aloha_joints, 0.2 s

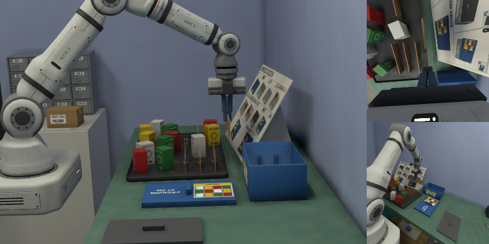R joints -17 35 85 0 61 -74, 631 179 157, -1 0 -100, 100 2 -1, 2. Torso joints 472. Base. Camera 572 -1500 520, -4 98 -22, 100 4 -4
[-0.304, 0.608, 1.475, 0.000, 1.067, -1.285, 0.02, 0.472, 0.000, 0.000, 0.000]

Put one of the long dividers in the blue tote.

[-0.220, 0.634, 1.427, -0.006, 1.089, -1.367, 0.00, 0.472, 0.000, 0.000, 0.000]
